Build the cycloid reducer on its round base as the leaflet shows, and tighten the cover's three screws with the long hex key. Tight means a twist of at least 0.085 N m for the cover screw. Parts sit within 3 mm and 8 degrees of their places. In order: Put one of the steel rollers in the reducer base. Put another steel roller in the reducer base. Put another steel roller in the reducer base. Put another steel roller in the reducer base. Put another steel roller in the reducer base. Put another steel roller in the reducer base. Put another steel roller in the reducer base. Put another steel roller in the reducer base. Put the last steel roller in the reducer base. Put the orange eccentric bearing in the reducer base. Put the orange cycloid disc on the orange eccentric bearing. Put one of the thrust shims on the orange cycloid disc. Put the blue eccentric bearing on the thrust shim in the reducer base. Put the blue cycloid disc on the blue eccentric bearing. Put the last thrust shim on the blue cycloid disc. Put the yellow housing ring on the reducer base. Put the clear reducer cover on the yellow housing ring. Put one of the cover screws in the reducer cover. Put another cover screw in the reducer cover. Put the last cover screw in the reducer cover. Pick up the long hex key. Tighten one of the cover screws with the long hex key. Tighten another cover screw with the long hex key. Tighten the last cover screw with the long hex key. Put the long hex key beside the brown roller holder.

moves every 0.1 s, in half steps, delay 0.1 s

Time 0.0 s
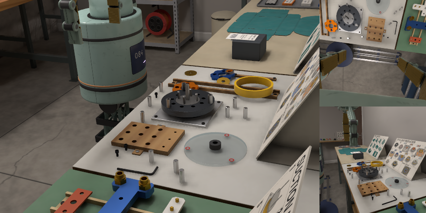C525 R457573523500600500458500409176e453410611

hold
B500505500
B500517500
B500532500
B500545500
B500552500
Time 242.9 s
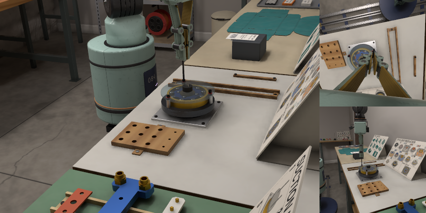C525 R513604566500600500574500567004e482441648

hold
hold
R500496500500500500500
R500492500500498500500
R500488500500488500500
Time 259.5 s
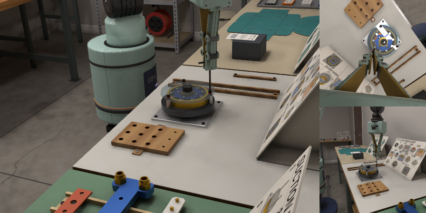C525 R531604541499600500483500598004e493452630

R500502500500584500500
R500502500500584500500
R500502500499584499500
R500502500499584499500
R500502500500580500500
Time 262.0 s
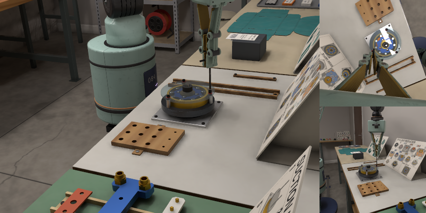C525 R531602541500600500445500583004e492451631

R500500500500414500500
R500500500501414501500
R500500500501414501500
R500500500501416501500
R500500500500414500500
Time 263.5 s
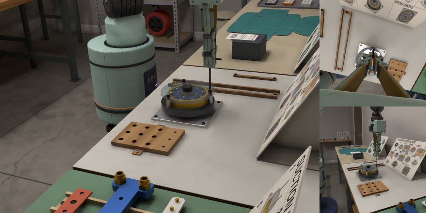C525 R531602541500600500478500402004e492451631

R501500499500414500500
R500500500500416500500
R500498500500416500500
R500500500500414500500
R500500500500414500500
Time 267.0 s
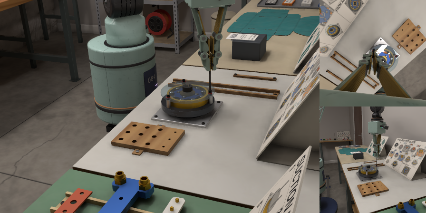C525 R531604541500600499400500492004e493451630

R500502500500584500500
R500502500500584500500
R500502500501584499500
R500502500501584499500
R500502500500584500500
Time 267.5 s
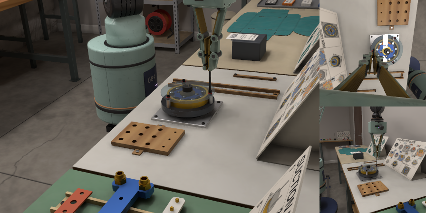C525 R531604541500600500422500563004e493452630

R501502501500586500500
R500502500500586500500
R500502500499584499500
R500502500499584499500
R500502500500584500500
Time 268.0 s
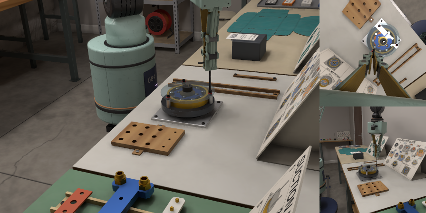C525 R531604541500600500488500599004e493452630

R500502500501586499500
R500502500501584499500
R500502500499584499500
R501502501500584500500
R500502500500574500500
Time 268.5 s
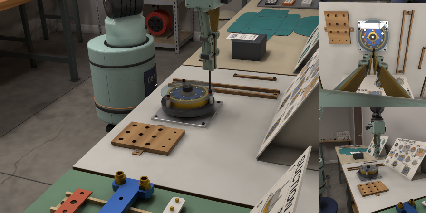C525 R530604541500600500560500580004e492451630

R500502500500544500500
hold
hold
R501496499
R501492499500496500500
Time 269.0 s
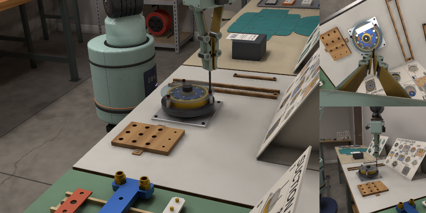C525 R531604541500600500584500554004e492451630

R500488500500488500500
R500490500499474499500
R500494500500448500500
R500498500500426500500
R500500500501416501500
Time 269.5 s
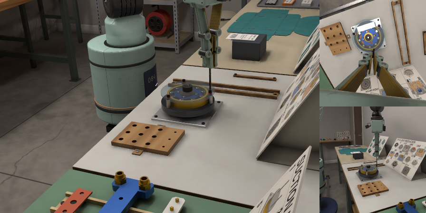C525 R531602541500600499571500570004e492451631

R499500501501416501500
R500500500500416500500
R500500500500416500500
R500500500500414500500
R500500500501414501500
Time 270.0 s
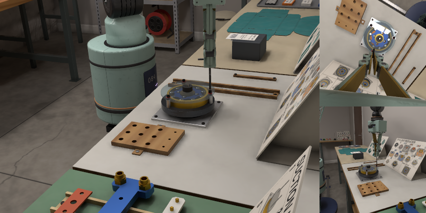C525 R531602541500600500503500600004e492451631

R500500500501414501500
R500500500500416500500
R500500500500416500500
R500500500500414500500
R500500500500414500500
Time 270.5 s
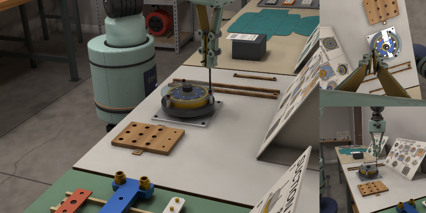C525 R531602541500600500432500574004e492451631

R500500500500414500500
R500500500500416500500
R500500500501416501500
R500500500501414501500
R500500500500414500500
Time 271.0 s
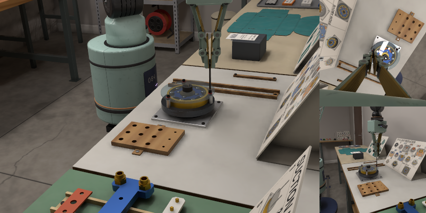C525 R531602541500600500400500505004e492451631

R500500500500414500500
R500500500500414500500
R500500500500416500500
R500500500500414500500
R500500500500414500500
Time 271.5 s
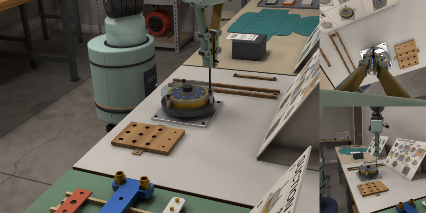C525 R531602541500600500425500434004e492451631

R500500500500414500500
R500500500500416500500
R500500500500416500500
R500500500500414500500
R500500500500414500500
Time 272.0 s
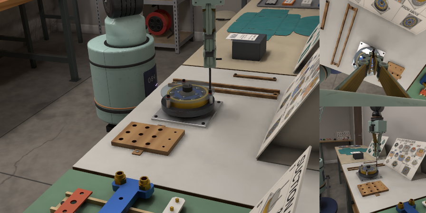C525 R531602541500600500493500400004e492451631

R500500500500414500500
R500498500500414500500
R500498500500414500500
R500500500500416500500
R500502500500416500500
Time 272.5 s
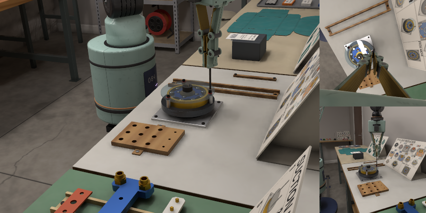C525 R531602541500600500565500424004e492451631

R500502500500430500500
R500502500500462500500
R500506500
R500508500500498500500
R500508500
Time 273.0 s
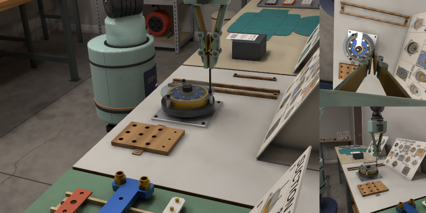C525 R531603541500600500593500462004e492451630

R500506500
R500506500
hold
hold
R501502499500534500500
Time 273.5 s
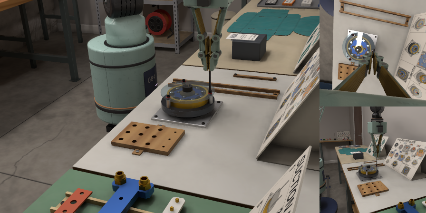C525 R531604541500600500593500463004e492452630

R501502499500568500500
R500502500500584500500
R500502500500584500500
R500502500500584500500
R500502500500584500500
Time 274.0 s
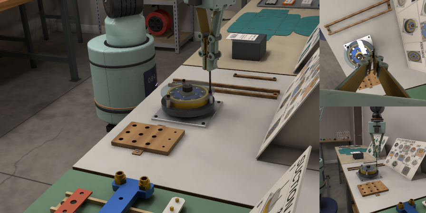C525 R531604541500600500555500416004e493452630

R500502500500584500500
R500502500500584500500
R500502500500586500500
R500502500500584500500
R500502500500584500500
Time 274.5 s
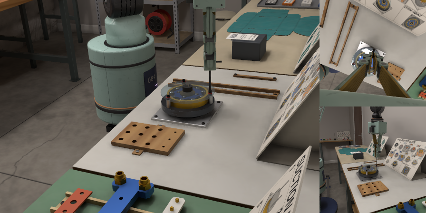C525 R531604541500600500481500402004e492452630

R500502500500584500500
R500502500500586500500
R500502500500584500500
R500502500500584500500
R500502500500584500500
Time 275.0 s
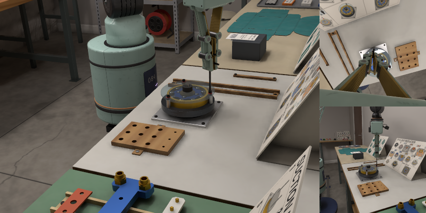C525 R531604541500600500418500442004e492452630

R500502500500584500500
R500502500500584500500
R500502500500584500500
R500502500500584500500
R500502500501584499500
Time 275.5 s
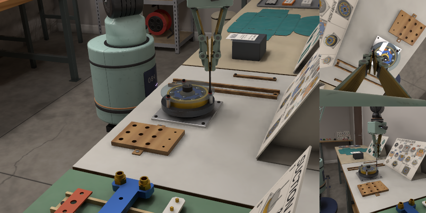C525 R531604541500600499401500515004e493452630

R500502500501584499500
R500502500500584500500
R501502501500584500500
R500502500500584500500
R500502500501584499500
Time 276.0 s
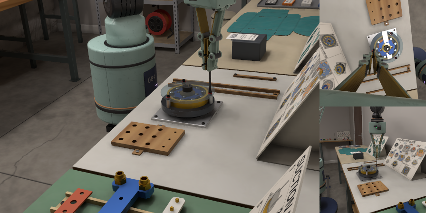C525 R531604541499600499439500579004e493452630

R500502500501584499500
R500502500500584500500
R501502501500584500500
R501502501500584500500
R500502500499584499500
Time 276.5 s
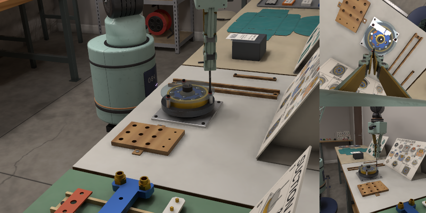C525 R531604541499600500511500599004e493452630

R500502500499584499500
R500502500500584500500
R501502499501584499500
R500502500500574500500
R500502500499544499500
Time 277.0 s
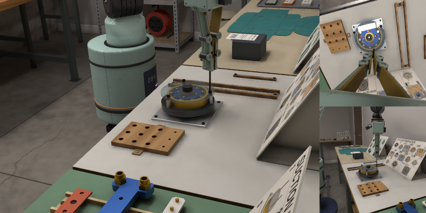C525 R531604541500600500576500565004e493452629

hold
hold
R501496499
R500492500500498500500
R500488500500488500500
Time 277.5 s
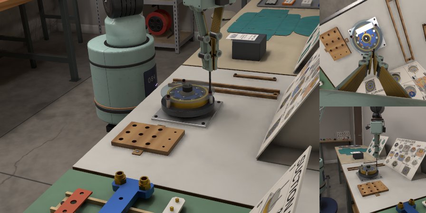C525 R531604541500600500584500555004e493452630

R500490500499474499500
R500494500500448500500
R500498500500426500500
R500500500501416501500
R500500500500416500500
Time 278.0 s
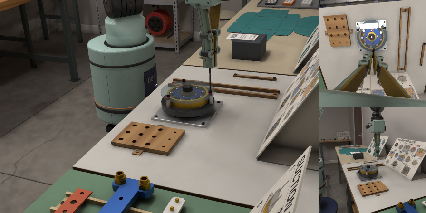C525 R531602541500600500554500584004e492451631

R500500500500416500500
R499500501500414500500
R500500500500416500500
R500500500501416501500
R500500500501414501500
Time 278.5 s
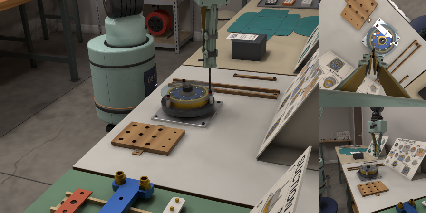C525 R531602541500600499480501598004e492451631

R500500500501414501500
R500500500500416500500
R500500500500414500500
R500500500500414500500
R500500500500416500500
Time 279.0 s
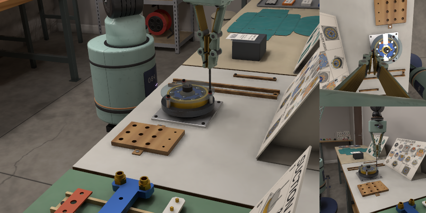C525 R531602541500600500417500556004e492451631

R500500500500416500500
R500500500500414500500
R500500500500414500500
R500500500501414501500
R500500500501416501500
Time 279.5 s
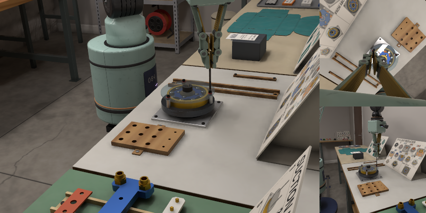C525 R531603541500600500402500482004e492451631

R501500499500416500500
R500500500500414500500
R500500500500414500500
R500500500500414500500
R500500500500414500500
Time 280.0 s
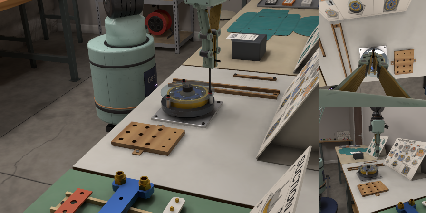C525 R531603541500600500443500418004e492451630

R500500500500416500500
R500500500500416500500
R500498500500414500500
R500498500500414500500
R500500500500414500500
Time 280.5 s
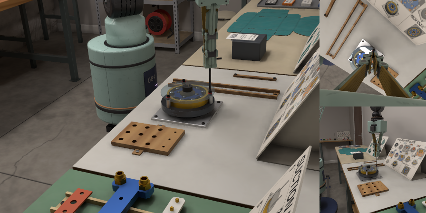C525 R531602541500600500516500401004e492451630

R500502500500414500500
R500500500500414500500
R500500500500416500500
R500500500500416500500
R500502500500430500500
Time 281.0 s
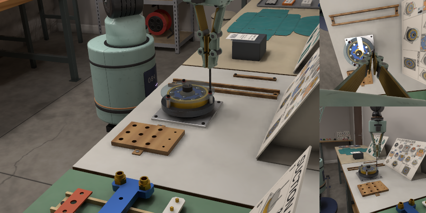C525 R531602541500600500581500441004e492451630

R500502500500462500500
R500506500
R500508500500498500500
R500508500
R500506500
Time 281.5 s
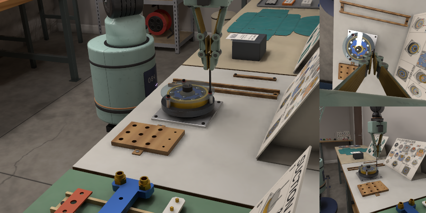C525 R531604541500600500593500463004e492451630

R500506500
hold
hold
R501502499500534500500
R501502499500568500500
R501502499500586500500
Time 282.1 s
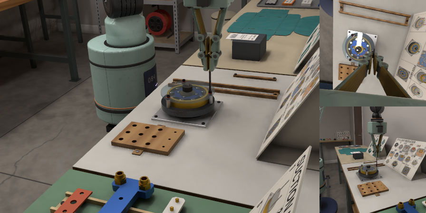C525 R531604541500600500590500456004e492452630

R500502500500586500500
R500502500499584499500
R500502500499586499500
R500502500500586500500
R501502499500584500500
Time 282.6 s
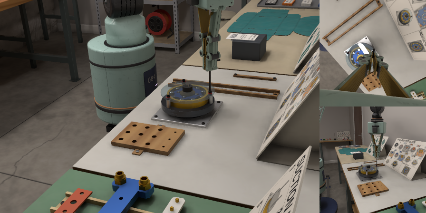C525 R531604541500600500533500406004e492452630

R500502500500584500500
R500502500499586499500
R500502500500584500500
R500502500500584500500
R500502500500584500500
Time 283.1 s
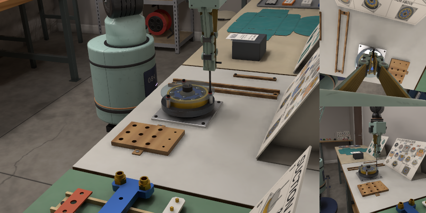C525 R531605541500600500459500409004e493452630

R500502500499586499500
R500502500500584500500
R500502500500584500500
R500502500500584500500
R500502500499584499500
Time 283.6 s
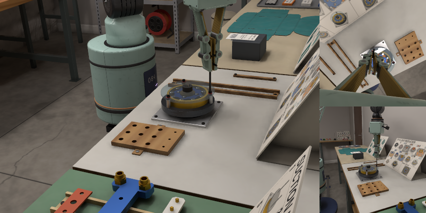C525 R531605541499600500407499463004e493452630

R500502500501584499500
R500502500501586499500
R500502500500584500500
R500502500500584500500
R500502500500584500500
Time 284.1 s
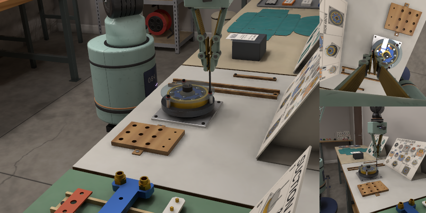C525 R531605541500600500408500538004e493452629

R500502500501584499500
R500502500500584500500
R501502501500586500500
R501502501500580500500
R500502500501552499500
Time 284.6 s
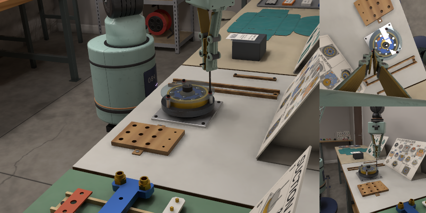C525 R531605541499600500460500592004e493452630

hold
hold
hold
R501502501499486499500
R501500501499472499500
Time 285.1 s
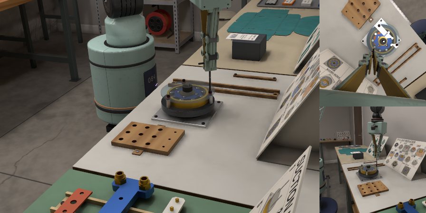C525 R531605541500600500481500598004e493452629

R500496500500476500500
R500490500
R500484500
R497482497
R484488476
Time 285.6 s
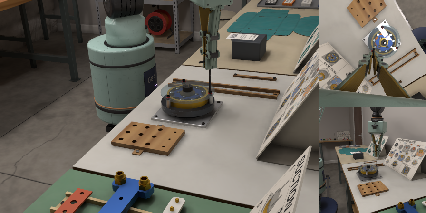C525 R531603541500600500468500595004e492451630

R465496453
R447512428
R438524417
R434536410
R434538413
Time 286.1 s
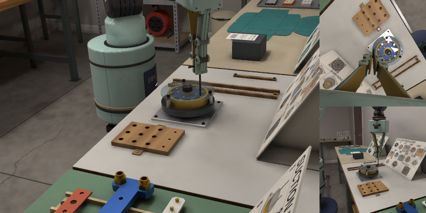C525 R521603528500600502468499595004e488456621

R434538413
R435538414
R435538411
R437538413
R446532427
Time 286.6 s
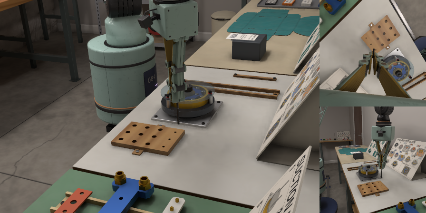C525 R504613506500600502468498595004e482468603

R457522446
R478512471
hold
hold
R501498501
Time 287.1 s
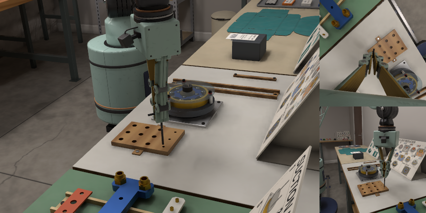C525 R495618494500600501468499595004e478475594

hold
hold
hold
R500504500
R501506499
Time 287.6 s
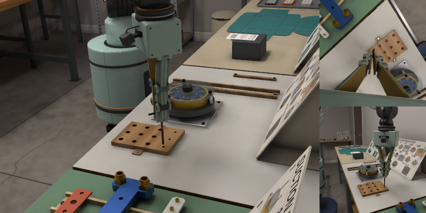C525 R495618494500600500468500595004e478474595

R501510499
R500512500
R500514500
R500514500
R500510500
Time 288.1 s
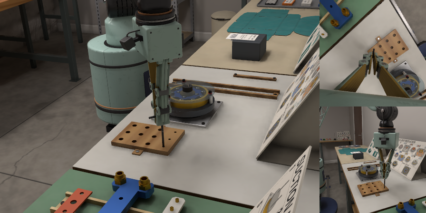C525 R495620494500600500468500595004e478475594

R500506500
hold
hold
R500500500500498500534
hold
hold
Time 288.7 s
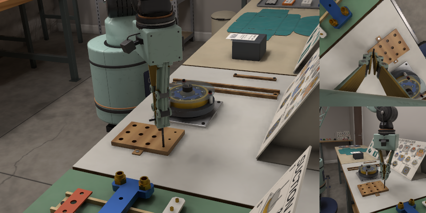C525 R495622494500600500468500595004e479476593

hold
hold
hold
R500490500
R500472500
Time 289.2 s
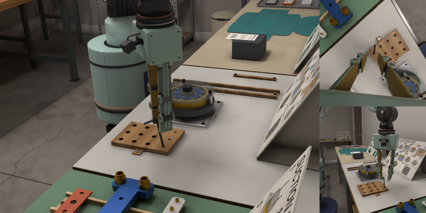C525 R495622494500600500467500595040e479476593

R500450500
R500432500
R500428500
R500434500
R500458500
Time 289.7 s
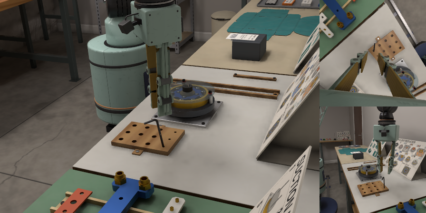C525 R495609494500600499467501595040e478471598

R500480500
hold
hold
hold
hold
